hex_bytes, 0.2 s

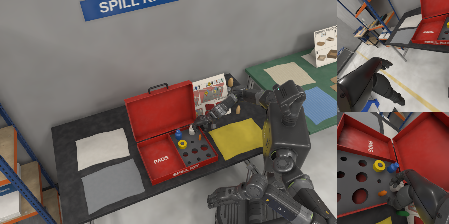R 137 1367 1156, 2 100 4, -98 1 22, 32, tips 15 23 124, 23 70 126, 7 70 125, -10 40 66, -22 39 59. L 184 1148 562, 0 100 0, 98 0 -19, 96, tips 15 12 123, 21 -106 124, 4 -106 125, -13 -107 122, -28 -104 102. Base. Camera 1484, -4 71 70, 100 5 0

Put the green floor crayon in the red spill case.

7B37E17AB8008008009FD7FE7EC80080181A80080181E8008008008008008008007FF7FC801800800800000800800800800800800800800800800800800800800800800800800
